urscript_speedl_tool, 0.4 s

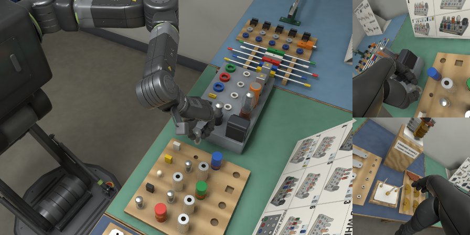R -328 560 99, 0 100 0, 72 0 -70, 96, tips 15 -12 123, 21 106 124, 4 106 125, -13 107 122, -28 104 102. L 56 690 515, -1 100 0, -93 0 -37, 12, tips 15 -32 124, 23 -57 125, 6 -61 125, -10 -41 57, -22 -41 51. Base. Camera 807, 0 77 64, 100 1 0

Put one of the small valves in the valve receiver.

speedl(in_tool([-0.001, 0.000, 0.000, 0.00, 0.00, 0.00]), a=5) # right
rq_move(0) # right
set_thumb([0.000, 0.000, 0.000]) # right
set_index([0.000, 0.000, 0.000]) # right
set_middle([0.000, 0.000, 0.000]) # right
set_ring([0.000, 0.000, 0.000]) # right
set_little([0.000, 0.000, 0.000]) # right
speedl(in_tool([-0.043, -0.061, -0.133, 0.00, 0.00, -0.02]), a=5) # left
rq_move(255) # left
set_thumb([0.000, 0.000, 0.000]) # left
set_index([0.000, 0.000, 0.000]) # left
set_middle([0.000, 0.000, 0.000]) # left
set_ring([-0.002, -0.003, -0.002]) # left
set_little([0.000, 0.000, 0.000]) # left
set_base([0.000, 0.000, 0.000])
